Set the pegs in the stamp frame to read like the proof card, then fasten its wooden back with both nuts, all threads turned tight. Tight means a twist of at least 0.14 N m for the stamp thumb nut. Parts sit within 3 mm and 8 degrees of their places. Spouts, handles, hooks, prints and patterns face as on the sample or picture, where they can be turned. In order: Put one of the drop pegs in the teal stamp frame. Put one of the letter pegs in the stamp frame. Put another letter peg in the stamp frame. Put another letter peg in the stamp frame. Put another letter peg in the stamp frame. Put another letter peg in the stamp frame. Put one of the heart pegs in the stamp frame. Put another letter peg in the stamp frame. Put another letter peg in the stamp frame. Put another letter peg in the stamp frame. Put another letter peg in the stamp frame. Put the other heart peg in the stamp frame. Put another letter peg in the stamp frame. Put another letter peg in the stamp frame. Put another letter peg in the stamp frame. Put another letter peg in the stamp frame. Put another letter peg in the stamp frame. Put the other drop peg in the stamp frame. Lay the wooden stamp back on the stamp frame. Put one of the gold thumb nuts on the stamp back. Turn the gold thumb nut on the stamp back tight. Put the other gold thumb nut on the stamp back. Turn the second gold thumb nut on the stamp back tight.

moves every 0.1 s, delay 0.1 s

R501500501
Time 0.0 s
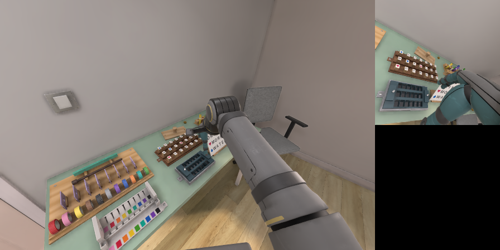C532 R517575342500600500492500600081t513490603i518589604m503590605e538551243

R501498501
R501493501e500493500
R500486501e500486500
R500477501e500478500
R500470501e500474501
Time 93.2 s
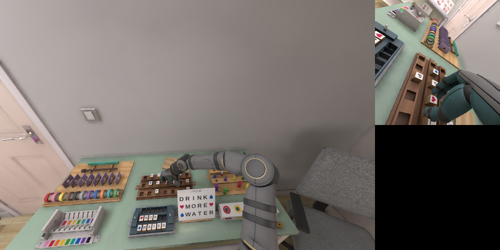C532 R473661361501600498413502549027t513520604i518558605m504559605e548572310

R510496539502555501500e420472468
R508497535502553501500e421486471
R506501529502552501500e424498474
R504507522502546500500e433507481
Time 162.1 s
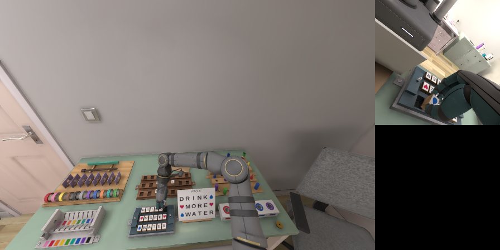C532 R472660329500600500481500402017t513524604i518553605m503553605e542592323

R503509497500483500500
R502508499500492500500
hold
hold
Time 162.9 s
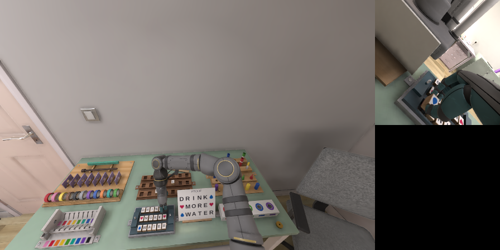C532 R473663328500600500508500400017t513524604i518553605m503553605e537594325

R500507499
R500507499
R500506500
R501506500
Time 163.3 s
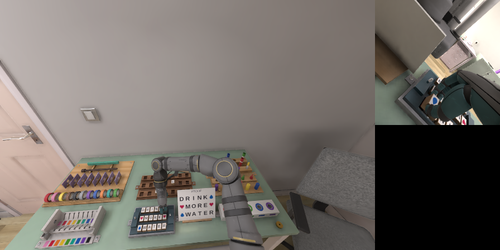C532 R473665328500600500509500400017t513524604i518553605m503553605e536595325

R501506500
R501507500
R501506500
R500504500
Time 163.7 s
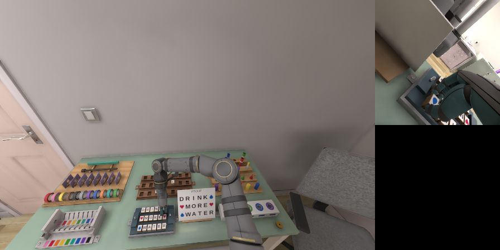C532 R473667328500600500509500400017t513524604i518553605m503553605e536596325

R500502500
hold
hold
Rt501514496i499491497m500496498
Rt500505499i500497499m500499499
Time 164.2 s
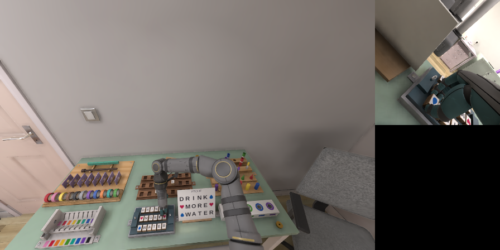C532 R473668328500600500509500400017t513524604i518553605m503553605e536597325

Rt500499500i500501500m500501500
Rt500499500i500501500m500501500
Rt500499500i500502500m500502500
Rt500498500i500503500m500503500
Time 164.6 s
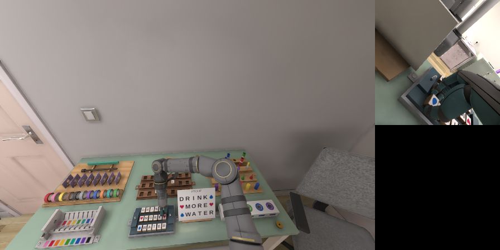C532 R473668328500600500509500400020t513521605i518554605m503554605e536597325

Rt500495500i500507500m500508501
Rt500489499i500511500m500516500
Rt500491500i500511500m500518501
Rt499495500i500511500m500518500
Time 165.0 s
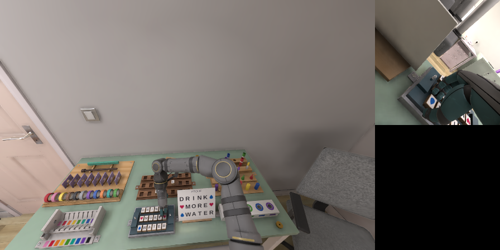C532 R473668328500600500509500400035t513513604i518560605m503560603e536597325

Ri500511500m500516501
Ri500511500m501516501
Ri500511500m501516502
Ri500512500m501516503
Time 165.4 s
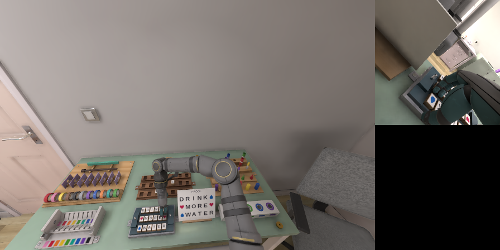C532 R472668328500600500508500400040t513511605i518563605m503564603e536597325

R502501495m501516503
R502496495i500512500m501516503
R502490495500500499500i500512500m501517503
R502480496500504499500i500512501e507494498
R502473498500510500500m500517503e512489496
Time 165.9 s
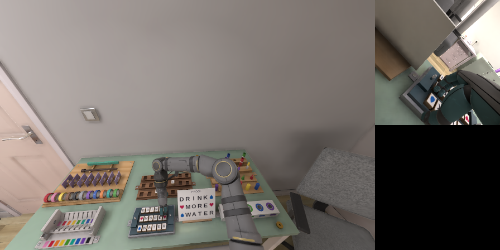C532 R473667329500600500508500400042t512511605i518566605m504566604e536596325

R502475508500523500500i500501500m500502500
R503483518500535500500i500493500m499489499
R504491527500545500500i500492500m499487499
R505496534500550500500i500494500
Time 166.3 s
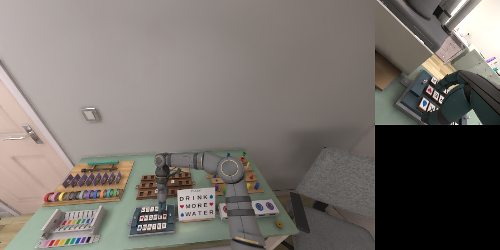C532 R473659330500600500489500401051t512511605i518573605m504576606e541593324

R506499541500552501500m500496499
R506500545500553501500
R506500547500553501500
R506499548500553500500
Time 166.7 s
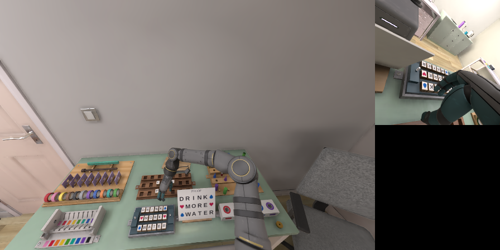C532 R474659342500600500438500421044t512511605i518567605m503568605e550590321

R506499548500553500500
R506499548500553500500
R507499548500553500500
R507499548501553500500
